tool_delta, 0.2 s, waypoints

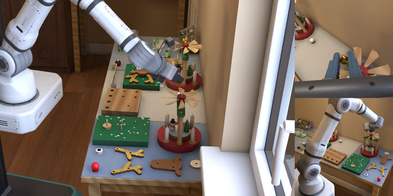R 124 812 1515, 58 64 51, 66 0 -75, 15. Camera 1052, 1 51 86, 100 -2 0

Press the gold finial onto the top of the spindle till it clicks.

R492529491496500504485
